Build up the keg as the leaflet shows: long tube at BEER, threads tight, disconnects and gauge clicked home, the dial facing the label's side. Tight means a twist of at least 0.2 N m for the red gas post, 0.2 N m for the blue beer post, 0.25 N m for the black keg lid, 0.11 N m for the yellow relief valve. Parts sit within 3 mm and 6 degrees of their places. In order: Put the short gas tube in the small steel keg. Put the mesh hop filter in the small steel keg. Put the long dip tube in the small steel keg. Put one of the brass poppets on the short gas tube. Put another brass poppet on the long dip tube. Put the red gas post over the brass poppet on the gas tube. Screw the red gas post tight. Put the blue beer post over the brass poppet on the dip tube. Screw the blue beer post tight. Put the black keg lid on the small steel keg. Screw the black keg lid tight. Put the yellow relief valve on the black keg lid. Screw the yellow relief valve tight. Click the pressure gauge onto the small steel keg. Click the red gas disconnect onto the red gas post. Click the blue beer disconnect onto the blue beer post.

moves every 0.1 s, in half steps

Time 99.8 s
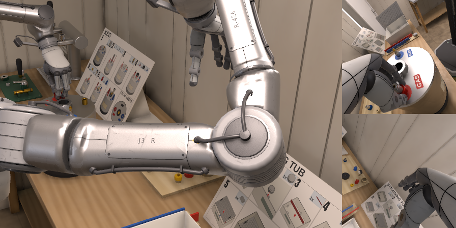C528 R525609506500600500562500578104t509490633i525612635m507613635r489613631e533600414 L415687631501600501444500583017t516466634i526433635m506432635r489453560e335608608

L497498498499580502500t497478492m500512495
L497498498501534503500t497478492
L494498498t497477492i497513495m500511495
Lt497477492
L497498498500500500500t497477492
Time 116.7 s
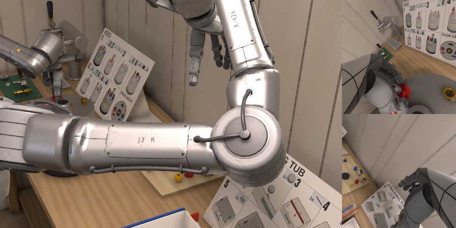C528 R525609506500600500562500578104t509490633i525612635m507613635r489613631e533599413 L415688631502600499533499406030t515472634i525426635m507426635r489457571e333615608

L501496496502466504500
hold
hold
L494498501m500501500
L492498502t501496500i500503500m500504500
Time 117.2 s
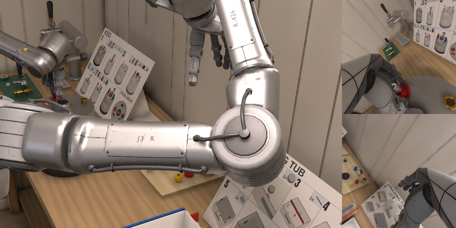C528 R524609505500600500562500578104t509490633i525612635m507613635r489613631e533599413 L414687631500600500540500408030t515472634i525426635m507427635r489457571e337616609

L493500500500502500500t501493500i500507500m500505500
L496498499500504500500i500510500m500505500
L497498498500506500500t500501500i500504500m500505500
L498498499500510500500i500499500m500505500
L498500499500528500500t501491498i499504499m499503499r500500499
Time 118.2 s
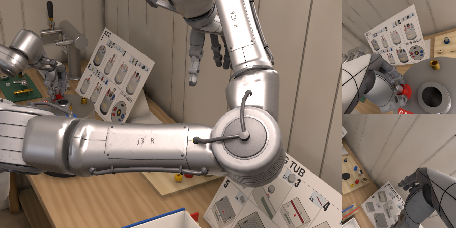C528 R524609506500600500562500578104t509490633i525612635m507613635r489613631e533600414 L414688631499600500462499408018t516467634i526432635m506434634r489457567e318610604

L495498497499614497500t501479493i498512496m500509496r500500497e446460476
L495498497499606497500t501479493i498514496m500510496r500499497
L497498498499590497500t501479493r500499497
L498498496498570496500t501480493i497515495r500499497e527448503
L497498498498558499500t501480493r500499498
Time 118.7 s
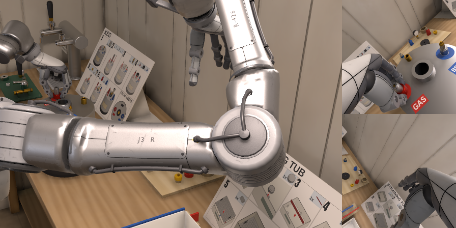C528 R524609506500600500562500578104t509490633i525612635m507613635r489613631e533600413 L413688631500600500403500475017t516465634i526431636m507433635r489455562e313598601

L496498499500554500500t501480493
L496498499501554503500t501480493r500498499e527504511
L497498498499564502500t501480493e510556514
L495498497497572501500t501480493
L494498498497580501500t501480493
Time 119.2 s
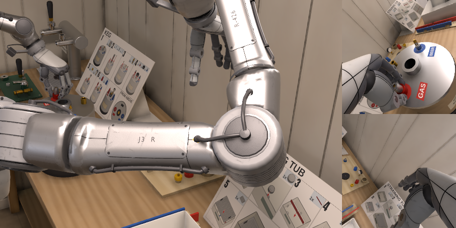C528 R525609506500600500562500578104t509490633i525612635m507613635r489613631e533599413 L413688631500600501403500525017t516465634i526431636m507433635r489453560e318601603

L497498498499596502500t500480493
L498498496499612502500t500480493
L498498496499620502500t500480493e615544529
L499498497499614502500t500479492m500509496
L497498498499574504500t500479492
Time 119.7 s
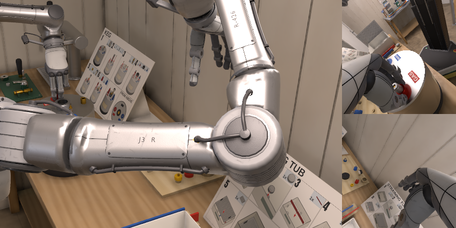C528 R525609506500600500562500578104t509490633i525612635m507613635r489613631e533600413 L413688631502600500472501596017t516466634i526432635m507434634r489453560e339613609

L497498498t500479493
L494496498501504503500t500482494i498512496m500507497
L494496498t500479493i498513496
L497498498500500500500t500478493m500508497
Lt500478493
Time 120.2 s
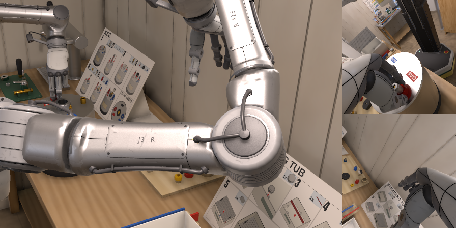C528 R524609506500600500562500578104t509490633i525612635m507613635r489613631e533599413 L413688631501600499477501597017t516467634i526433635m507434634r489453560e343614609

Lt500478492
Lt500478492
L498498499500500500500t500477492
Lt500478492i498513495
Lt500478492
Lt499478492
Lt499479493m500507497
L497498498t499490497i499506498m500503499
L497498498502496501500t500501500i499500500m500501500
L494498498502484501500i500499500m500499500
L494498498502466501500
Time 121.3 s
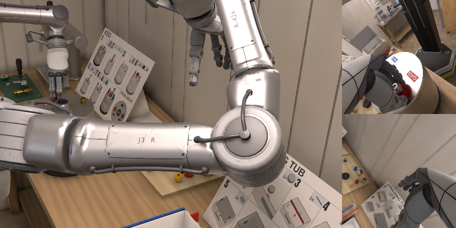C528 R525609506500600500562500578104t509490633i525612635m507613635r489613631e533600413 L413688631500600500475500597020t515468634i526432635m507433635r489453560e342614609

L496498499500440500500t500500499i500499500m500499500
L497498498500414500500t500501500i500498500m500499500e428480488
L497498498501396498500t499503500i500496500m500496500
L495496497501390498500m500496499e415456477
L497498498501400496500t500502500
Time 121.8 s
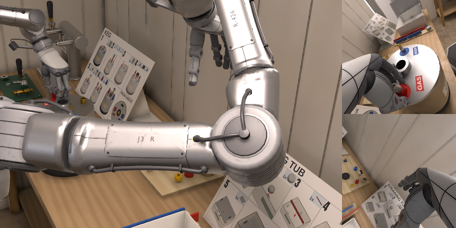C528 R524609506500600500562500578104t509490633i525612635m507613635r489613631e533599413 L413688631498600500414498551027t515471634i526428635m507429635r489453560e323607606

L499496497501416496500m500498500r500501502e457454481
L499498497502426497500r500502505
L499496497502432497500r500501506
L501496496502438497500i499499500r500501506e485474490
L500498493499442497500r500501505
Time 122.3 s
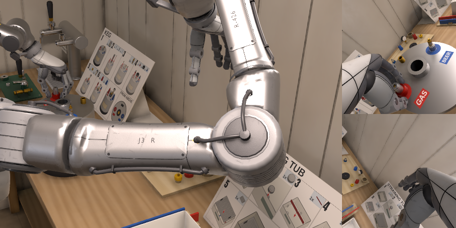C528 R524609506500600500562500578104t509490633i525612635m507613635r489613631e533600414 L413688631498600500401498486029t515472634i526427635m507427635r489455567e315596601

L500498493499444497500r500502504
L501500496501432498500r500501503
L501500498504416498500
L501498498504402498500
L501498498501394498500e542540521
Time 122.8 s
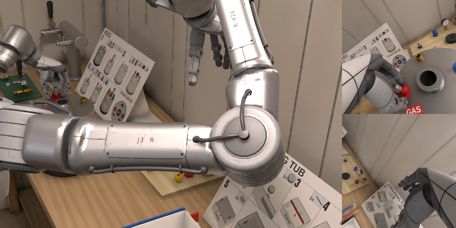C528 R524609506500600500562500578104t509490633i525612635m507613635r489613631e533600413 L413688631499600499425499434029t515472634i525426635m507427635r489457571e312607601

L503498499501392498500
L503498499502392501500e585528531
L501498498501392503500
L501498498502392504500e606524525
L501500496502414504500
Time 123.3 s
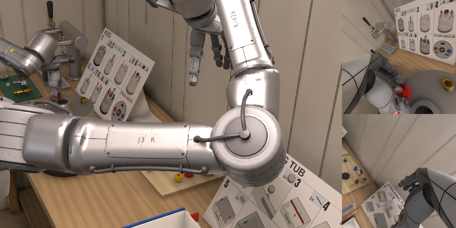C528 R524609506500600500562500578104t509490633i525612635m507613635r489613631e533600413 L413688631502600499522499403029t515472634i525426635m507427635r489457571e331614608

L501496496502456504500
hold
hold
hold
L497500501499502502500t500498500i500503500m500503500
